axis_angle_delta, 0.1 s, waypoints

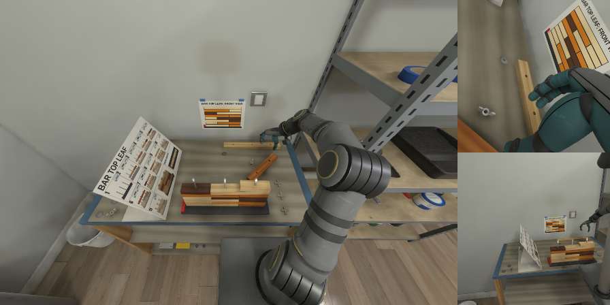R 551 -32 200, 0 0 -100, 70 72 0, 55, tips 13 5 105, 18 73 105, 4 73 105. Base. Head 0 47. Camera 20 158 713, 68 0 -73, 0 -100 0

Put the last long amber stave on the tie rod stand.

position: 0.0 -0.2 -4.3; rotation: 0.85 0.07 -0.52 0.2; gripper: 5.5; thumb: 0.0 0.0 0.0; index: 0.0 0.1 0.0; middle: 0.0 0.0 0.0
base: 0.0 0.0 0.0
head: -0.2 0.0
